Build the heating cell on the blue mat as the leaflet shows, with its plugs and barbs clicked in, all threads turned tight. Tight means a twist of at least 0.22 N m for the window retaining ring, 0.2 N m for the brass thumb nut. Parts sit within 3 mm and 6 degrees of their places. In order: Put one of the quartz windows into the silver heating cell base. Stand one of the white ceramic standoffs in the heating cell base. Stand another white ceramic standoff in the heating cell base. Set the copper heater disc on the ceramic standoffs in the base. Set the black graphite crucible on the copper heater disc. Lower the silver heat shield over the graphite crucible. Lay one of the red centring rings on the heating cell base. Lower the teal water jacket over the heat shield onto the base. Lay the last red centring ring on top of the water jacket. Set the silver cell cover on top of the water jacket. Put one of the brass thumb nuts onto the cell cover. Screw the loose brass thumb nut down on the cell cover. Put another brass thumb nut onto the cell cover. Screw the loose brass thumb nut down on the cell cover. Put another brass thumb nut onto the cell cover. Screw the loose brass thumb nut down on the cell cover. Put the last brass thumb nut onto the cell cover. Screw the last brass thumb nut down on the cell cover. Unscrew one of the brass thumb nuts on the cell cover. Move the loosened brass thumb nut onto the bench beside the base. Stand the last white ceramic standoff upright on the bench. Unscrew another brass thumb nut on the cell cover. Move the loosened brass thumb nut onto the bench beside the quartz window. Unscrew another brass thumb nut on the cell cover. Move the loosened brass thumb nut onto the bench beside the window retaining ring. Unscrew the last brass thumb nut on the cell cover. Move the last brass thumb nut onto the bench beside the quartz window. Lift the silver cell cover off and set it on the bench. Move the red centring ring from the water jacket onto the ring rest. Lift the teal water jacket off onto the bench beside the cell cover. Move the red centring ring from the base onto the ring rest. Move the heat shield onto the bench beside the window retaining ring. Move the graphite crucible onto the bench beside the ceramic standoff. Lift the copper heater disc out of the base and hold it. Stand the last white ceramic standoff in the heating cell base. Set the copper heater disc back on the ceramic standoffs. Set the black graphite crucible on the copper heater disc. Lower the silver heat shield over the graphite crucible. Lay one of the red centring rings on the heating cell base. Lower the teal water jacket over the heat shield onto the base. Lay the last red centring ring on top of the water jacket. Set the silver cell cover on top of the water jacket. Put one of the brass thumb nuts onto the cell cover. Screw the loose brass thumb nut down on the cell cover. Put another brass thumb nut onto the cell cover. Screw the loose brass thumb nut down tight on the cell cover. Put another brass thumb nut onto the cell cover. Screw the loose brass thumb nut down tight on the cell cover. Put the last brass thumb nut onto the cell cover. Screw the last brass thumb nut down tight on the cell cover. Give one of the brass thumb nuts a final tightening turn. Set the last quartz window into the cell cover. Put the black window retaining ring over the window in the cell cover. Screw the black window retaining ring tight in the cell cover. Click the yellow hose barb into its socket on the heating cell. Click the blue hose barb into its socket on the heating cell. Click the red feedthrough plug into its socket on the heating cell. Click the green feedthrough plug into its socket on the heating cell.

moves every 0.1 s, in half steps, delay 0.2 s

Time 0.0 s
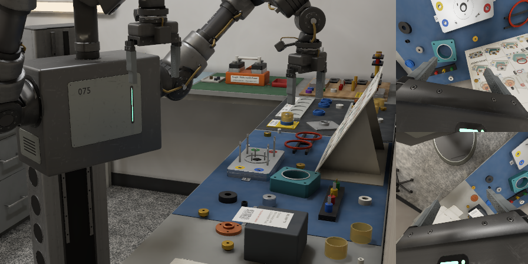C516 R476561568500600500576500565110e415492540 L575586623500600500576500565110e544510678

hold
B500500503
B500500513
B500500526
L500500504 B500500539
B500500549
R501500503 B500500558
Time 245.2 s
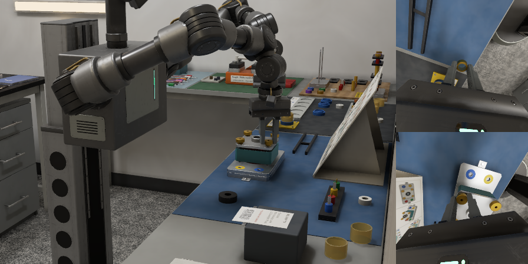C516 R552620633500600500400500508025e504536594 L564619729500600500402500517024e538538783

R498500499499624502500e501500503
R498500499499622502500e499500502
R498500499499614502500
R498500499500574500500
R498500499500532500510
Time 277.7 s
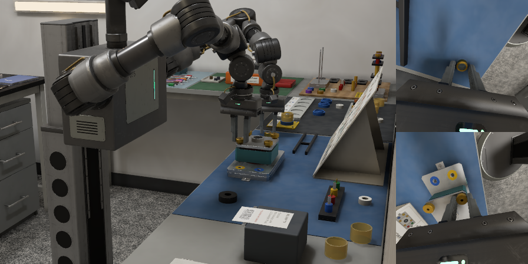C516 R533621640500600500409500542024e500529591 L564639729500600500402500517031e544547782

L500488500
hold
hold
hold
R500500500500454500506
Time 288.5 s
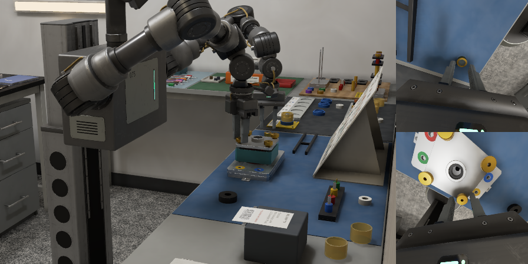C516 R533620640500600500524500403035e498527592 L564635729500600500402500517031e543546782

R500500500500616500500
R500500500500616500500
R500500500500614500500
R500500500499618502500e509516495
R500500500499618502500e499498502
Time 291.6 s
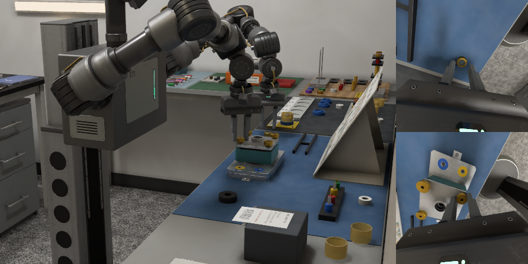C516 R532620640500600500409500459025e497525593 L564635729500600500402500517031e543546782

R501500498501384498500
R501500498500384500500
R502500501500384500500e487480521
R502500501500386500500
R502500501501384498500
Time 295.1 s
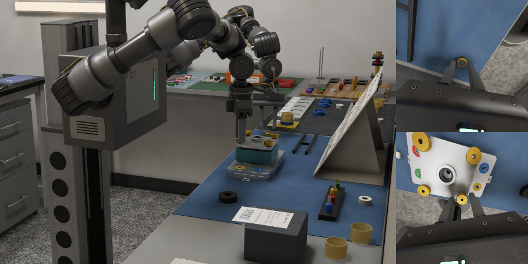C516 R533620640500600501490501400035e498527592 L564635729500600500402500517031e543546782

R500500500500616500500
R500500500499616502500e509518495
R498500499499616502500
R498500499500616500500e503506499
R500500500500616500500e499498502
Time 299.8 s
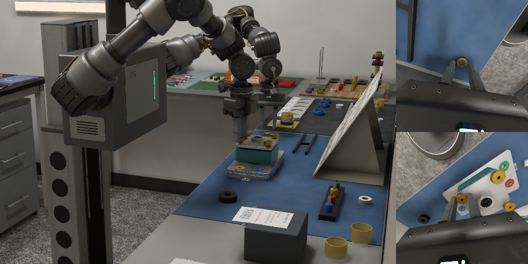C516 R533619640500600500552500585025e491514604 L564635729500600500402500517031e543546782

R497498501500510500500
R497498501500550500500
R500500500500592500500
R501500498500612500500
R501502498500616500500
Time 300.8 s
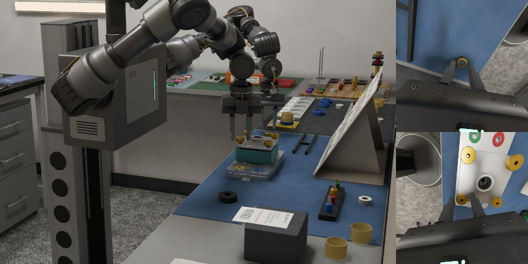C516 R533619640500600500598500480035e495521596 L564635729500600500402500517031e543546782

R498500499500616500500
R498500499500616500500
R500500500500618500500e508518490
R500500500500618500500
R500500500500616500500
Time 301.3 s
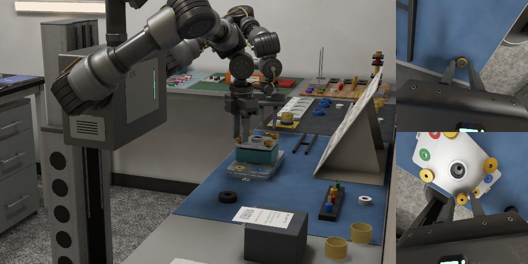C516 R533619640500600500530500405035e498526592 L564635729500600500402500517031e543546782

R500500500500614500500
R500500500500614500500
R498500499500616500500e509516495
R498500499499616502500e505508498
R500500500500618500500e501498503
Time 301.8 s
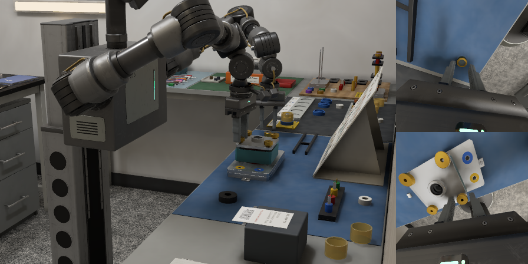C516 R533619640501600500432501427035e501532589 L564635729500600500402500517031e543546782

R500500500500616500500
R500500500500616500500e497496501
R500500500500616500500e497496503
R500498500500618500500
R499498502502616501500e501500498
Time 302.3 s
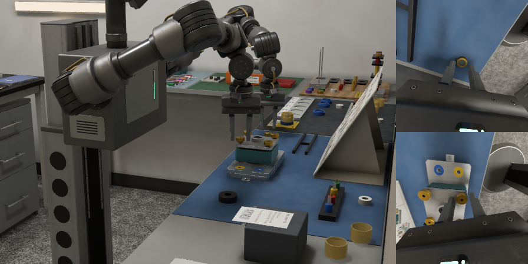C516 R533619640500600500403501524035e501532589 L564635729500600500402500517031e543546782

R500500500500616500500e500496500
R498500499500608500486
R498500499500572500500
R501500498500532500500
hold
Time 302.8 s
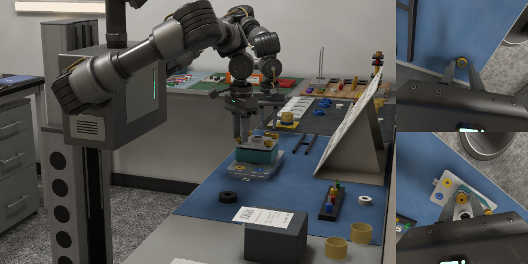C516 R533619640501600500468500595026e502533589 L564635729500600500402500517031e543546782

hold
R500500500500500500496
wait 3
R500500500500452500500e494488504
R500500500500406500500
R500500500500384500500
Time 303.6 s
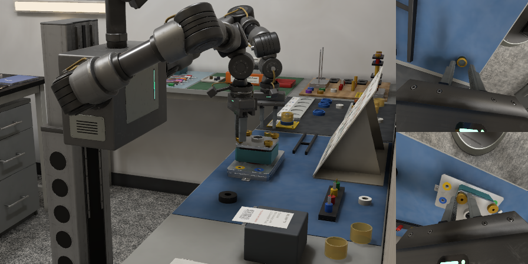C516 R533619640500600500472500596025e501533589 L564635729500600500402500517031e543546782

R500500500500384500500e489478511
R500500500500384500500
R500500500500384500500
R500500500500384500500e488478512
R500500500500384500500
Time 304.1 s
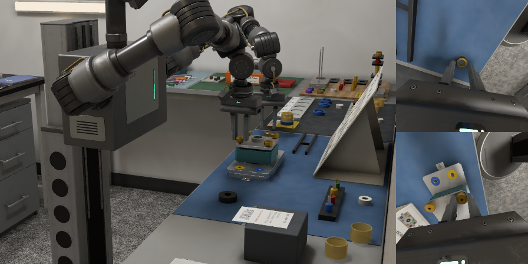C516 R533619640500600500403500524025e499528591 L564635729500600500402500517031e543546782

R500500500500382500500
R500500500500384500500e488478514
R500500500501384498500
R500500500499384497500
R500500500500382500500e488478519
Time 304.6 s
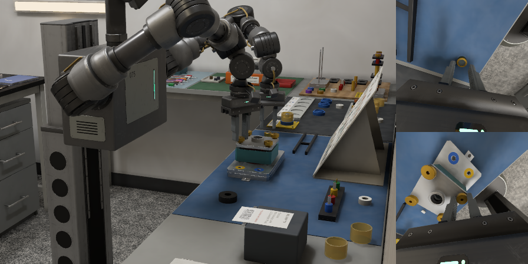C516 R532619640500600500431500427025e496522595 L564635729500600500402500517031e543546782

R500500500500384500500
R500500500500384500500
R500500500500384500500
R500500500500384500500e486480523
R500500500501384498500
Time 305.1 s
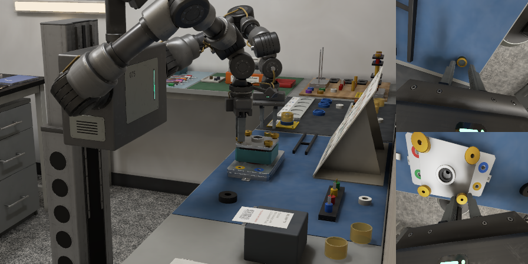C516 R532619640500600500529500404025e493517599 L564635729500600500402500517031e543546782

R500500500500384500500
R500500500500384500500e497496507
R500500500500384500500e501500498
R500500500500382500500e500502496
R500500500500382500500e501500498
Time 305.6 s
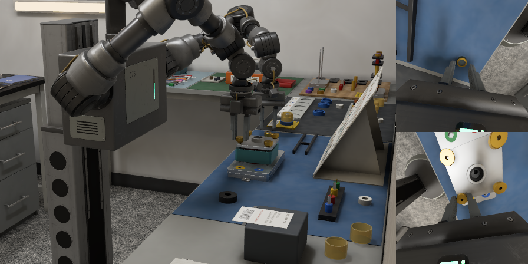C516 R533619640500600500598500478025e491514603 L564635729500600500402500517031e543546782

R500500500500384500500e501500498
R500500500500384500500
R500500500500390500500
R500498500500426500500
R500498500500470500500
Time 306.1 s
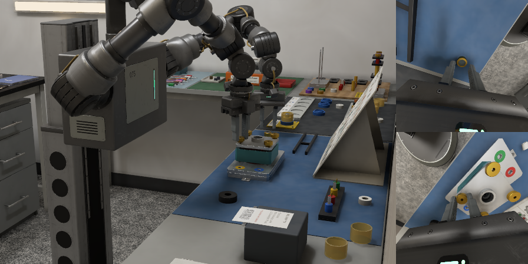C516 R533619640500600500567500574025e490513604 L564635729500600500402500517031e543546782

R500500500
hold
R500500500500500500500
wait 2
R500494500
R498490499
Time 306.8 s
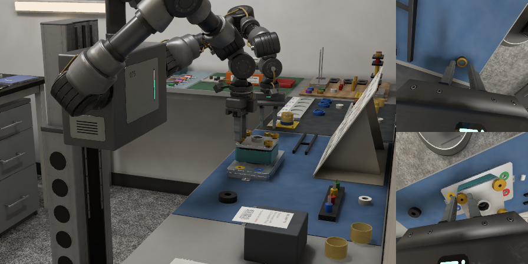C516 R533619640500600500548500588025e490513605 L564635729500600500402500517031e543546782

R498488499
R500488500
hold
R500496500
hold
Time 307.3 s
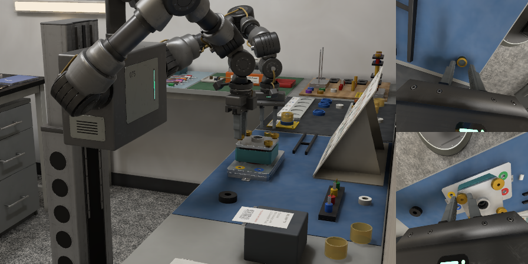C516 R533617640501600500548500588025e489511605 L564635729500600500402500517031e543546782

hold
R496482494500510500500 L499470497
R491466485500524500500 L499442491500494500500
R479474467500550500500 L496430457500468500500
R469496450500574500500 L492438419500436500488
R467512439502586501500e487500438 L491464386500418500500e529454404
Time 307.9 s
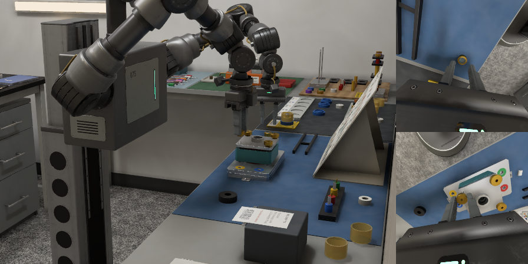C516 R531612638501600500559500581025e486509601 L564627727500600500401500513031e542541780

R466516436501590503500 L491488369500408500500
R464516440499590502500 L490500366500406500500
R464516442497592501500 L489506370500406500500
R464518442500592500500 L491530390498418499500
R464520442500590500500e481510442 L493556417498434499500
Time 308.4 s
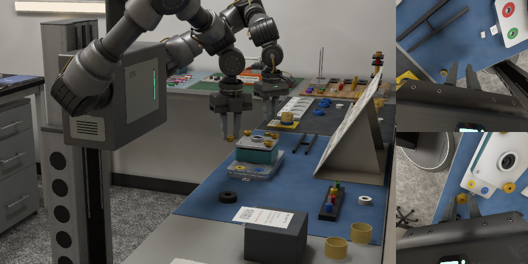C516 R522615623500600500599500515025e482510584 L562621696500600501420500440019e551534750

R468528448499590502500 L497560455498460499500
R473540456499588502500e503538441 L499550487e515528480
R480562470500566500500e524558447 L501532503e506516496
R488578482498538499500 L499518502
R495568491498516499500 L500508500
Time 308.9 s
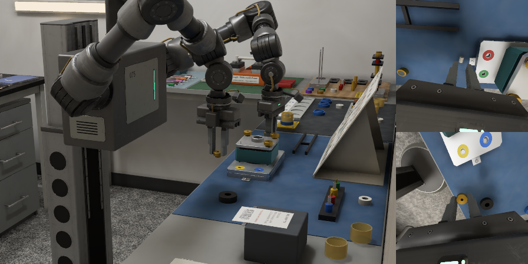C516 R514624609500600501579501439025e482519568 L560633682500600500450500414019e556541738

R498548499500506500500e529544488
R499528502e518538483
R498516499e511530485
R498508499
hold
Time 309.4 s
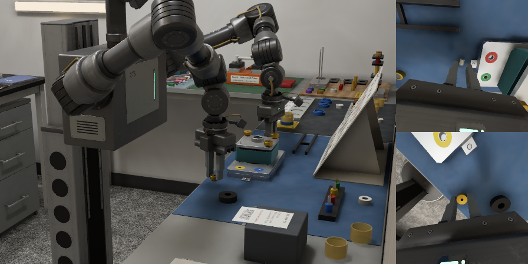C516 R513637607500600500571501430025e488530564 L561635682500600500449500414019e557542738

hold
hold
hold
R501508498 L499514502501500503500
R502516501 L498528504501502503500
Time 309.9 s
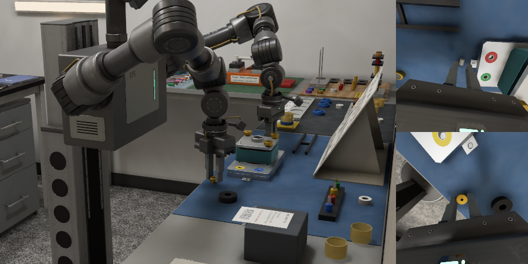C516 R513638607500600500571500430025e489530564 L561635682500600500449500414019e557542738

R502516501 L501532503
R502510501 L500526500
L498516499
R501504498500500500510 L498510499500500500489
R501504498500500500500
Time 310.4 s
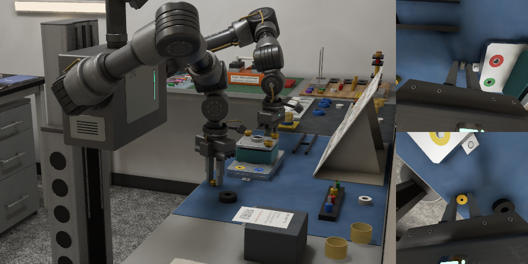C516 R513641607500600500571500430025e490532564 L560641682499600500449500414019e558546737

hold
hold
R500498500 L500496500500502500500
R499484502 L499480502498508499497
R499472502 L497462507498518499500
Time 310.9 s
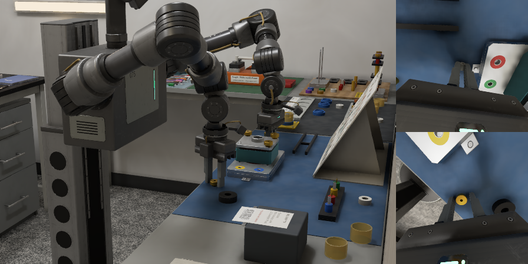C516 R513641607500600500571500430035e490533564 L560642682499600501449500414010e558546737

R500468500 L491464518500544500500
R498472499 L483476525500570500500e486474523
R500484500 L480490533500586500500e489480528
L480496537500590500500e491488533
L480500539500592500500e491492533
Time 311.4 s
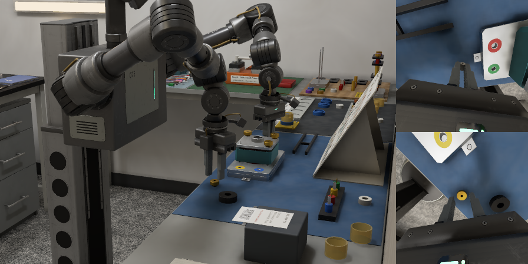C516 R513635607500600500571500430035e487528564 L558635686500600500420500440010e555540743

R500500500 L478502537500590500500e491496531
L480506533500584500500e494500530
L482512527500574500500e497506523
L489518517499550502500e502510512
L494520508501528503500e505512504
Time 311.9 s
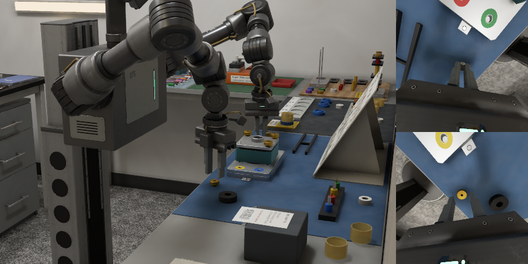C516 R513635607500600500571500430035e487528564 L553636695500600500401500516010e554540751

L498518504502512501500
L499514502500504500500
hold
hold
hold
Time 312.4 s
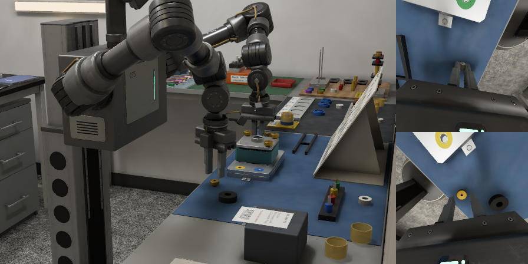C516 R513635607500600500571500430035e487528564 L552640697499600500406499534010e555542752

hold
L501504498501500498500
L500508500
L500510500
L500506500498500499510
hold
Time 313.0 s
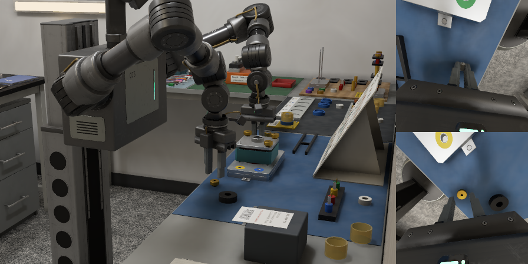C516 R513635607500600500571500430035e487528564 L552641697500600500406500534010e555543751

hold
L500500500
L500498500
L500488500497500501500
L500478500492500503500
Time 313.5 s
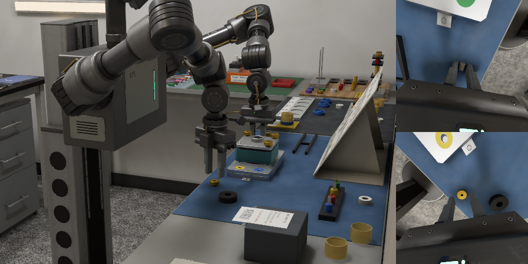C516 R513635607500600500571500430035e487528564 L552642697500600500406500534020e555544752

L499480502482500508500
L500488504472500510500
L501496507464500513500
L501500507462500514500
L503500508459500516500
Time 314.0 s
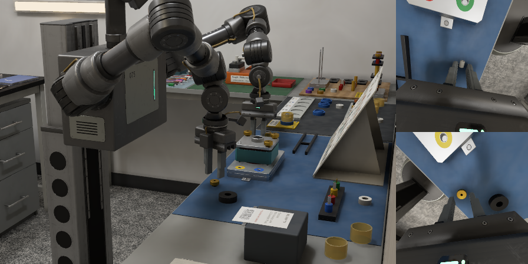C516 R513635607500600500571500430035e487528564 L552638698495599484406500534020e551548769

L504498506460500514500e459554594
L504498506460500514500
L501496507460500514500
L501496507459500516500
L503496508459500516500
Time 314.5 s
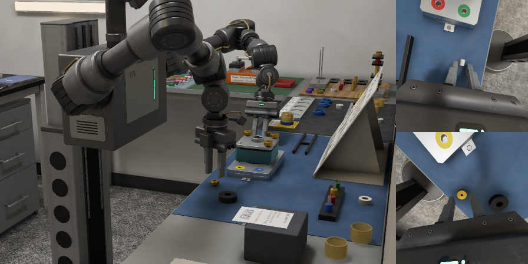C516 R513635607500600500571500430035e487528564 L553638700482585450406500534020e541563792

L503496508464500513500
L501496507469500511500
L500496504477500508500
L501498503485500505500
L502498501492500503500
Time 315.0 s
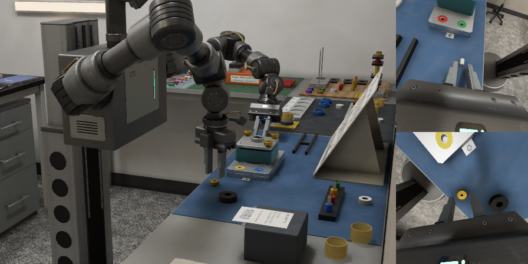C516 R513635607500600500571500430035e487528564 L553637702473562427406500534020e533573802

hold
L500498500497500501500
hold
L500500500500500500500
hold
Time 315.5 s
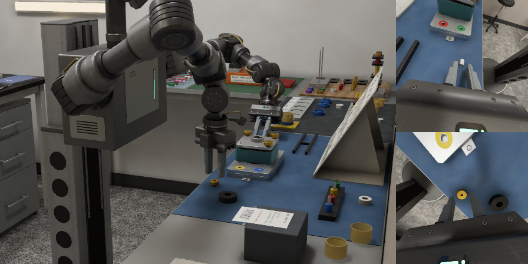C516 R513635607500600500571500430035e487528564 L553636702472557423406500534020e532574802

hold
L495506491
L492512484
L491514481
L494514482
L495510485
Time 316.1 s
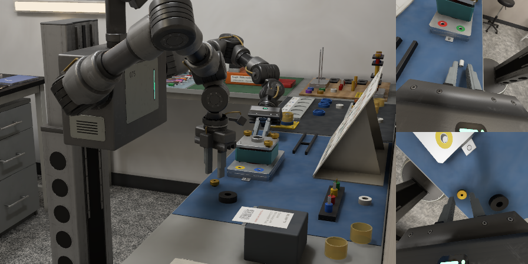C516 R513635607500600500571500430035e487528564 L552638700472558423406500534020e534574801

L497506492500500500488
L497502497
hold
hold
L501498498
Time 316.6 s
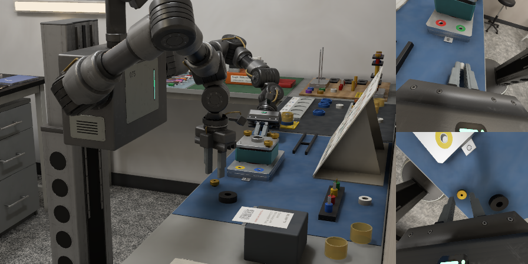C516 R513635607500600500571500430035e487528564 L552640697472557423406500535010e535575800

L499482497502500501497e501482498
L498466499507502499500e500478500
L497472501518506492500e509470489
L497488501529510488500
L496496500534514486500
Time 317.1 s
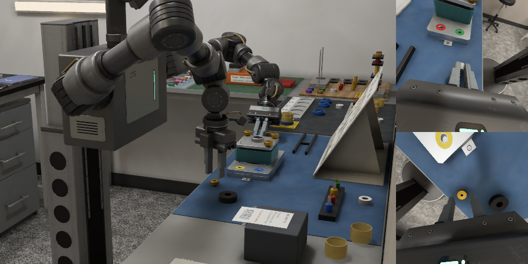C516 R513635607500600500571500430035e487528564 L551635697472563427407500536010e535571799

L497498501537514483500
L497498501541514480500
L497498501541514480500
L497500501539514479500e534434423
L497500501537516478500
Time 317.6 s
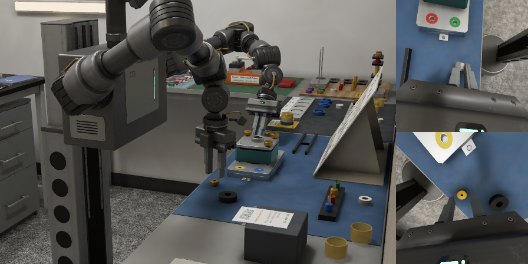C516 R513635607500600500571500430035e487528564 L550635698476587456412500547010e545558785

L497500501538514477500
L498500499538514477500
L498498499536514476500
L499498497535516473500
L499500497535516473500
